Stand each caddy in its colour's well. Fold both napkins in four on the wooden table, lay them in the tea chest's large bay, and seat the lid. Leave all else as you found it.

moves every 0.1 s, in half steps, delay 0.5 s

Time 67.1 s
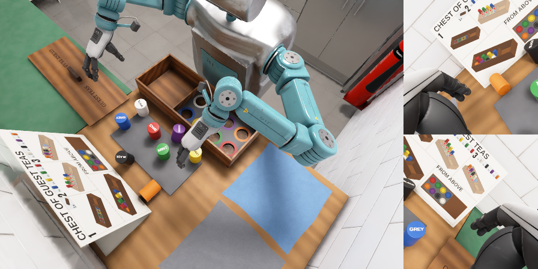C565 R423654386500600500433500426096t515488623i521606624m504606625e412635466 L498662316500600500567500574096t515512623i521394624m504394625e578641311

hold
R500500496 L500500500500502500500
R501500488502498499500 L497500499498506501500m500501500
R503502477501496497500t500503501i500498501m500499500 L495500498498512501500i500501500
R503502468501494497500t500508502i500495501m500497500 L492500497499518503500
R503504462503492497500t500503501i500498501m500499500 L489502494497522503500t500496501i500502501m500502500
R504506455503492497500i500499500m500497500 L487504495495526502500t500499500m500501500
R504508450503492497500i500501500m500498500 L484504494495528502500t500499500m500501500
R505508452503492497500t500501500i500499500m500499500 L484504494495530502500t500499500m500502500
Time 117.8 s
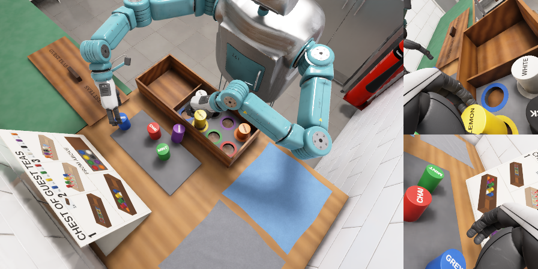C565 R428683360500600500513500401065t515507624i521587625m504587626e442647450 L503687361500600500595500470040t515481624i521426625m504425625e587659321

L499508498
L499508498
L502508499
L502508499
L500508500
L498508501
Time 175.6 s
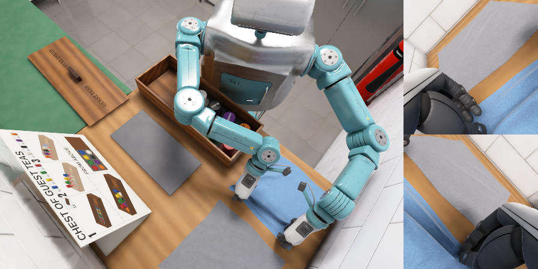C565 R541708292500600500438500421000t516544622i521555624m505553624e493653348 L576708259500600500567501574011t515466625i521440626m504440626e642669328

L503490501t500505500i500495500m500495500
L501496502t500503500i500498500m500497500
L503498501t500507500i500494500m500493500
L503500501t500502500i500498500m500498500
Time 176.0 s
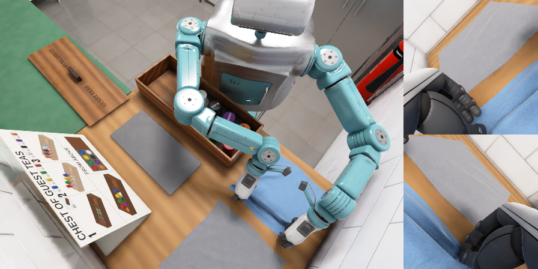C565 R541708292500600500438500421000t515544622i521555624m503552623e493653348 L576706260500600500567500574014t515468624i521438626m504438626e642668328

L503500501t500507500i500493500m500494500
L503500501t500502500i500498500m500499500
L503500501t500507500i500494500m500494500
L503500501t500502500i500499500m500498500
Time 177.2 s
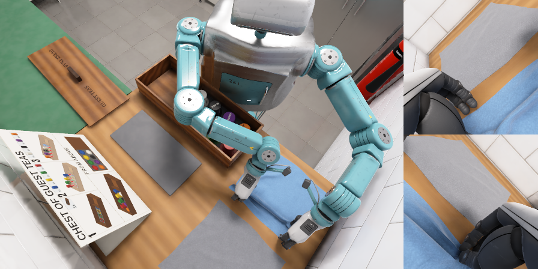C565 R541708292500600500438500421000t515544622i521555624m503552623e493653348 L578705261500600501567499574049t515485624i521421626m504421626e644668329

hold
Lm500499500
hold
hold
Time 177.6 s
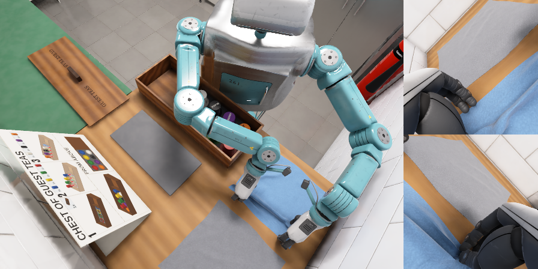C565 R541708292500600500438500421000t515544622i521555624m503552623e493653348 L578708261500600501568499574051t515486624i521420626m504420626e644669330

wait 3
L502504499
L502506499m500499500
hold
L500506500
L500508500
Lt500496500i500504500m500503500
Lt501495500i500505500m500505500
Li500505500
Lt500495500i500506500m500505500
Lt500496500i500506500m500505500
L502508499501500497500t500496500i500506500
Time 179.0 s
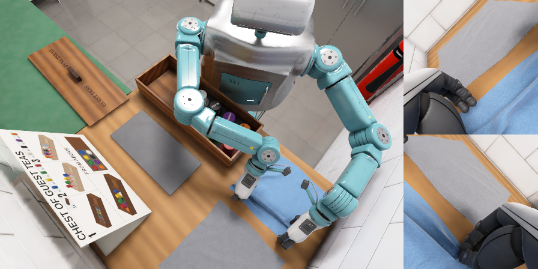C565 R541708292500600500438500421000t515544622i521555624m503552623e493653348 L578708261500600500567500574051t515486624i521421626m504420625e644669330

Lt500496500i500506500m500505500
Lt500496500i500506500m500504500
Lt500495500i500507500m500505500
Lt500495500i500507500m500505501
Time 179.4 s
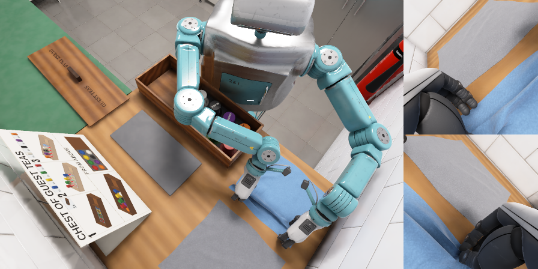C565 R541708292500600500438500421000t515544622i521555624m503552623e493653348 L578708261500600500567500574040t515481625i521426626m504427625e644669330

Lt500495499i500507499m500505500
Lt500495500i500507500m500505500
Lt500495500i500506500m500506500
Li500505500
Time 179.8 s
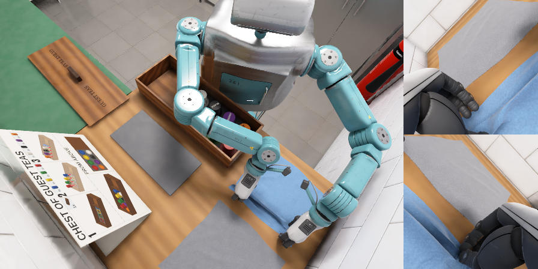C565 R541708292500600500438500421000t515544622i521555624m503552623e493653348 L578708261500600500567500574030t515477625i521432626m504432625e644669330

Lt500495500i500507500m500505500
Lt500495500i500506500m500506500
Lt500495500i500507500
Lt500494500i500508499m500506500
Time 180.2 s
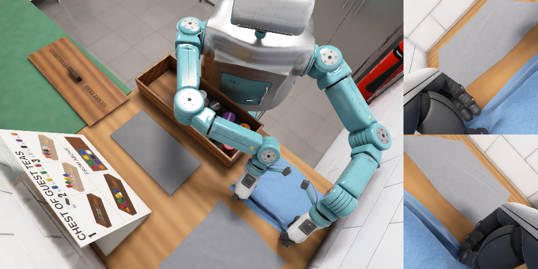C565 R541708292500600500438500421000t515544622i521555624m503552623e493653348 L578708261500600500567500574017t515471624i521439626m504439625e644669330

Lt500493500i500508498m500506500
Lt500494499m500506499
L500508500i499504499m500502499
Lt502479492i498513494m500506496
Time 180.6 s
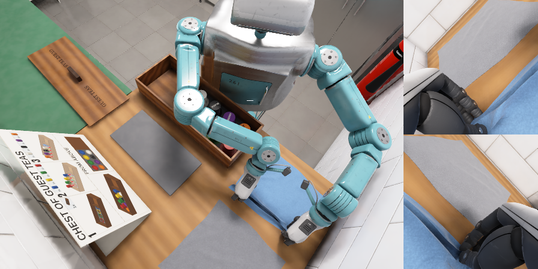C565 R541708292500600500438500421000t515544622i521555624m503552623e493653348 L578708261500600500567500574007t515467625i521445627m504445626e644669330

Lt504466484i497521489m501510494
Lt506458477i496527484m501513492
Lt506459478i496527485
L500508500i496527485
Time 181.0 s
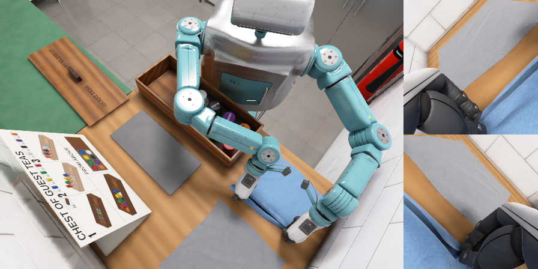C565 R541708292500600500438500421000t515544622i521555624m503552623e493653348 L578708261501600500567499574000t515465625i521451625m504450626e644669330

hold
Lm501512493
hold
hold
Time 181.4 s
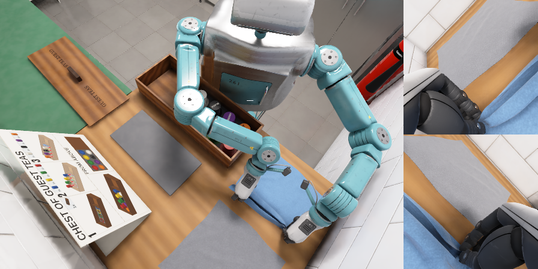C565 R541708292500600500438500421000t515544622i521555624m503552623e493653348 L578708261501600500567499574000t515463625i522451625m505451625e644669330

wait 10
R500500500 L502504499
R500494500 L502500499
R499486498 L502490499
R500476500 L500480500501500502500
R500470500 L500474500
R500468500 L500472500
R500468500501502502500 L500468500
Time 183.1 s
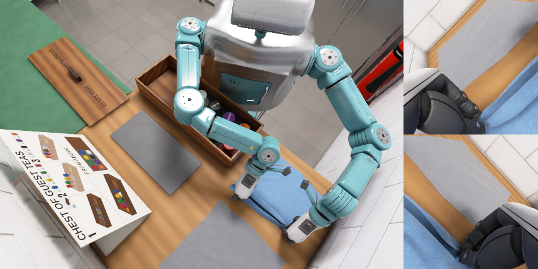C565 R541708292500600500438500421000t515544622i521555624m503552623e493653348 L578708261501600500567499574000t515463625i521451625m504453624e644669330

R501468502 L501468502
R503468501 L502470504
R503468503 L503470503
R503468503 L503468503
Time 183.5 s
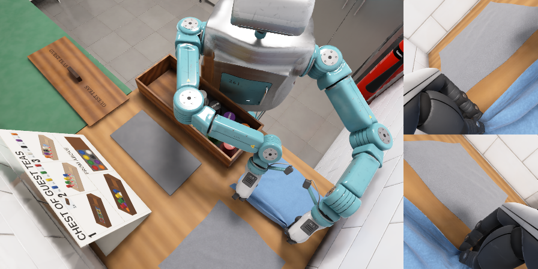C565 R541703292500600500438500421000t515544622i521555624m503552623e493650348 L579704261500600501567499574000t514462625i522451625m504453624e644667329

R502468505 L503470503
R502472505 L503474503
R503478503e501482502 L503480503
R503484501 L503486503
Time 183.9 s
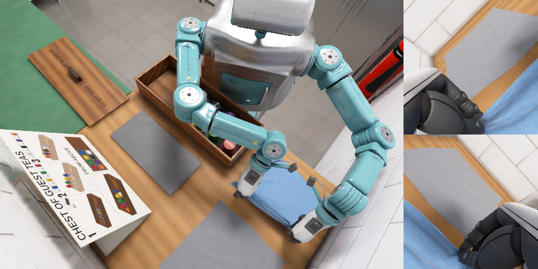C565 R542696292500600500438500422000t515544622i521555624m503552623e493646348 L579697262500600501567499574000t514462625i522451625m504453624e644665328

R501490502 L503490501
R500494500 L501494502
hold
R500500500
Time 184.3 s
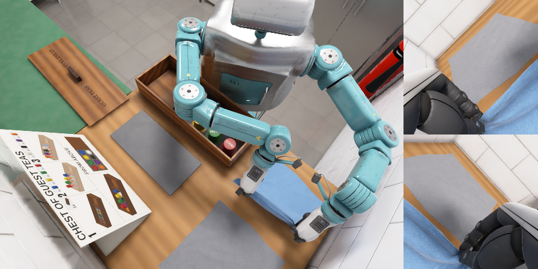C565 R542689293500600500438500422000t515544622i521555624m503552623e494643348 L579691262500600501567499574000t514462625i522451625m504453624e645663328

hold
L499500498
R500492500 L499494498
R500484500e500478504 L500484500
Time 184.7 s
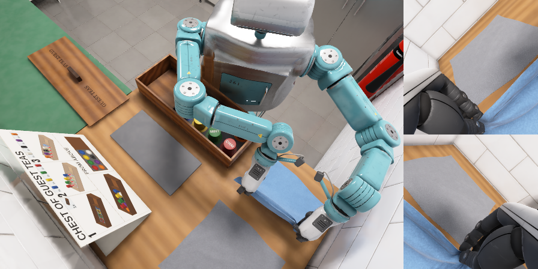C565 R543687293500600500438500422000t515544622i521555624m503552623e494642348 L580689263500600501567499574000t514462625i522451625m504453624e645662328

R500474500e501464506 L500474500
R498464501500498500500 L499466498
R497458499 L498460496
R497452497499500498500 L497454497498498501500
R499450498e503466507 L497452497
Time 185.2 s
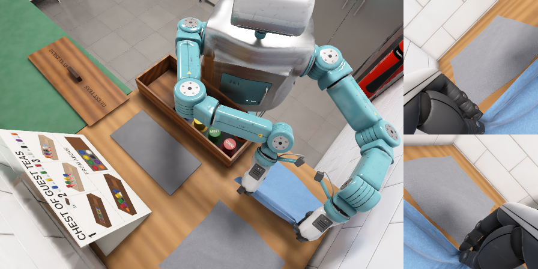C565 R543686293500600500438500422000t515544622i521555624m503552623e494640348 L580688262500600501567499574000t514462625i522451625m504453624e645661328

R497448499e505456511 L496454495
R497450499e507456512 L495454493
R497450497 L495454493
R496450495e508470509 L495454493
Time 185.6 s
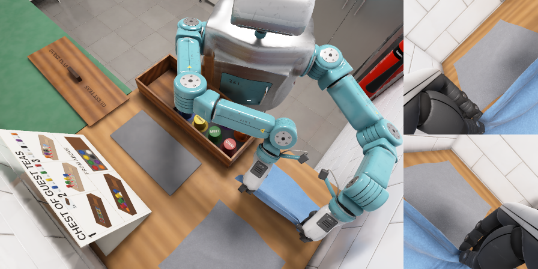C565 R542678293500600500438500421000t515544622i521555624m503552623e494634349 L579681262500600501567500574000t514462625i522451625m504453624e643658327

R494450492 L492454491
R492452491e506468515 L491454489
R490452491e510468513 L488456488
R488452488 L487456486
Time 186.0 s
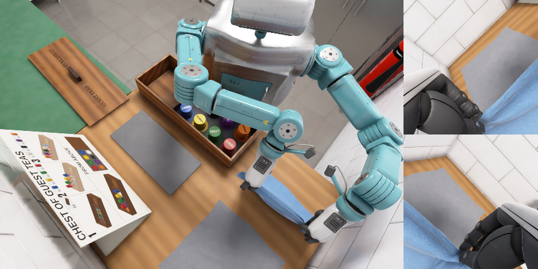C565 R542667293500600500438500421000t515544622i521555624m503552623e495625351 L579670261500600500567500574000t514462625i522451625m504453624e640653325

R487454486 L486458484499500498500
R487460486 L489464485
R489466490 L490470487
R492476492 L493478490
